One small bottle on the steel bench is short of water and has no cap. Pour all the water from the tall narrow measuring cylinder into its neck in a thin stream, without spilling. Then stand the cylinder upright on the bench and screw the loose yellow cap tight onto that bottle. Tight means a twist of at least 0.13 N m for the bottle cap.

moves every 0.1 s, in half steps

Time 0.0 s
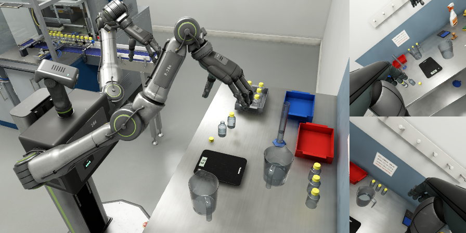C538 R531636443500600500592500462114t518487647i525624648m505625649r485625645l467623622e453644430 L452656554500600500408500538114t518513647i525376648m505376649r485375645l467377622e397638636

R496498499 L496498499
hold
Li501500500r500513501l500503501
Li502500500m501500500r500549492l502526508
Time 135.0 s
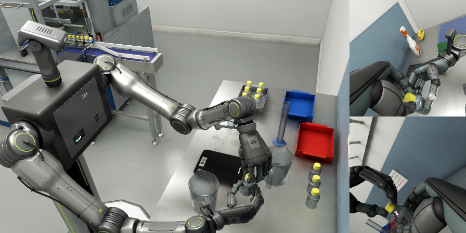C538 R550722421539500592592500461036t518526648i525580649m505580649r484579645l468578630e422741400 L550708423500600500471500596016t519460648i526426649m505427649r485432645l468430630e494699498

hold
hold
hold
hold
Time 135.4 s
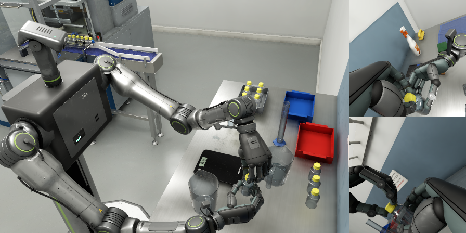C538 R550722421539500592592500461036t518526648i525580649m505580649r484579645l468578630e422741400 L550708423500600500471500596016t519460648i526426649m505427649r485432645l468430630e494699498

hold
hold
hold
hold
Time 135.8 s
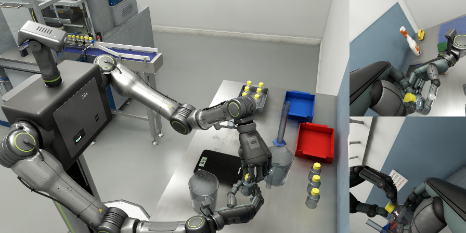C538 R550722421539500592592500461036t518526648i525580649m505580649r484579645l468578630e422741400 L550708423500600500471500596016t519460648i526426649m505427649r485432645l468430630e494699498

hold
hold
hold
hold
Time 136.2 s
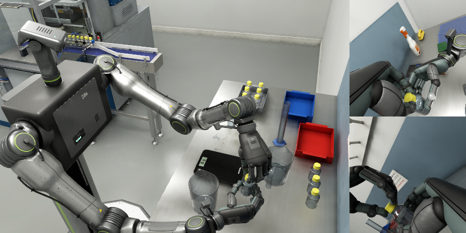C538 R550722421539500592592500461036t518526648i525580649m505580649r484579645l468578630e422741400 L550708423500600500471500596016t519460648i526426649m505427649r485432645l468430630e494699498

hold
hold
hold
hold
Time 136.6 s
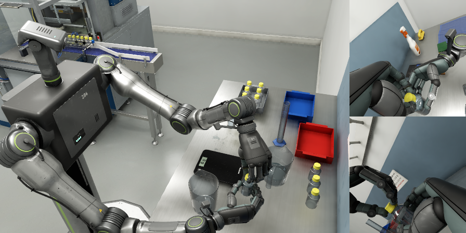C538 R550722421539500592592500461036t518526648i525580649m505580649r484579645l468578630e422741400 L550708423500600500471500596016t519460648i526426649m505427649r485432645l468430630e494699498

hold
hold
hold
hold
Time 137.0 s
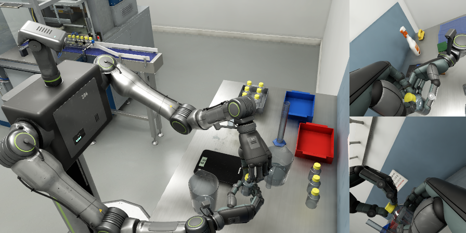C538 R550722421539500592592500461036t518526648i525580649m505580649r484579645l468578630e422741400 L550708423500600500471500596016t519460648i526426649m505427649r485432645l468430630e494699498

hold
hold
hold
hold
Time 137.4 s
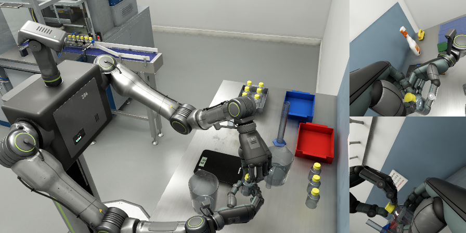C538 R550722421539500592592500461036t518526648i525580649m505580649r484579645l468578630e422741400 L550708423500600500471500596016t519460648i526426649m505427649r485432645l468430630e494699498

hold
hold
hold
hold
